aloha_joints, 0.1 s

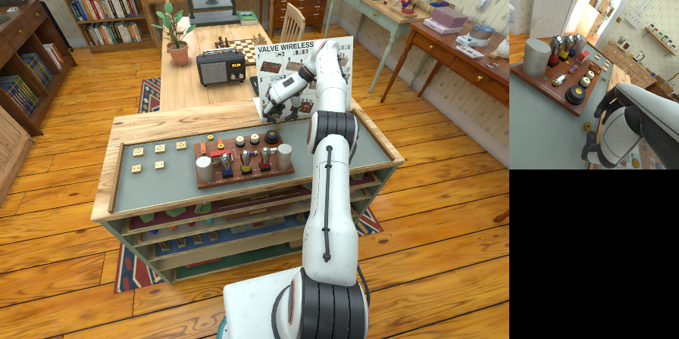R joints 22 67 29 -5 123 -153, 740 -137 45, 0 5 -100, 1 100 5, 20, tips 24 37 155, 24 95 157, 9 62 105, -14 57 94, -30 56 84. Torso joints 461. Base. Camera 18 138 673, 62 -14 -77, -23 -97 0
[0.385, 1.168, 0.507, -0.093, 2.141, -2.673, 0.14, 0.024, 0.037, 0.155, 0.024, 0.095, 0.157, 0.009, 0.062, 0.105, -0.014, 0.057, 0.094, -0.030, 0.056, 0.084, 0.461, 0.000, 0.000, 0.000]

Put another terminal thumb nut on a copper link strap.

[0.384, 1.172, 0.508, -0.091, 2.133, -2.671, 0.14, 0.024, 0.038, 0.155, 0.024, 0.095, 0.157, 0.009, 0.062, 0.105, -0.014, 0.057, 0.094, -0.030, 0.056, 0.084, 0.461, 0.000, 0.000, 0.000]
